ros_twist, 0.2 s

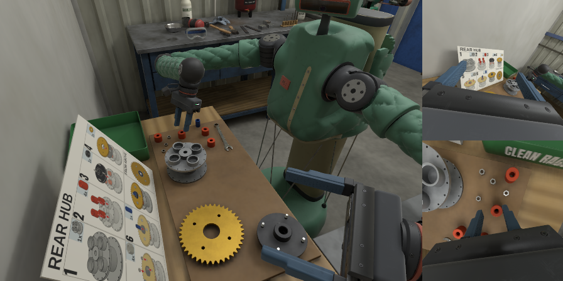R 637 -49 73, 31 10 -95, 32 -95 0, 42. L 715 551 345, 59 -80 -7, -79 -60 12, 110. Camera 882 674 616, -35 -69 -63, -89 47 -1

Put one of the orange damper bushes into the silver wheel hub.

right_twist: {linear: {x: 0.002, y: 0.002, z: -0.015}, angular: {x: -0.04, y: 0.01, z: -0.04}}
right_gripper: {position: 0.042}
left_twist: {linear: {x: -0.001, y: 0.000, z: 0.002}, angular: {x: 0.00, y: 0.00, z: 0.00}}
left_gripper: {position: 0.110}
